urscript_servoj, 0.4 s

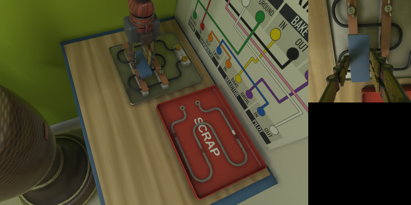R joints -11 15 34 89 0 43 96, 591 106 111, 0 0 -100, 100 9 0, 41. Torso joints 261. Camera 473 -305 651, 19 41 -89, 95 -30 7
servoj([-0.1865, 0.2595, 0.5859, 1.5450, -0.0060, 0.7468, 1.6711])
rq_move(176)
set_torso([0.261])

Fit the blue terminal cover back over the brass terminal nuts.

servoj([-0.1770, 0.5234, 0.4686, 1.2373, -0.0061, 0.8946, 1.6601])
rq_move(195)
